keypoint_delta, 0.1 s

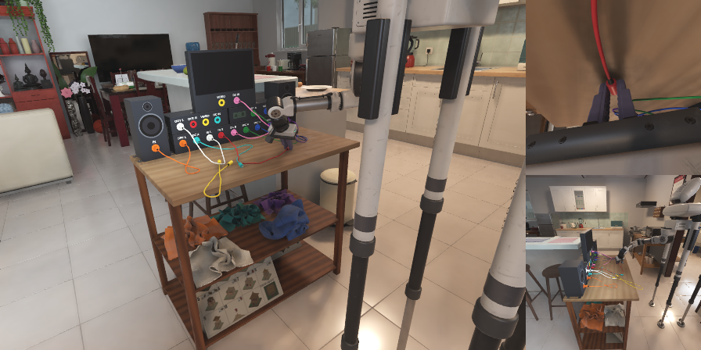R 93 392 1232, 26 85 47, -88 0 48, 12. Base. Camera 1209, -2 39 92, 100 5 0

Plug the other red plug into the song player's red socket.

R495489487488501507508501495 B500500500
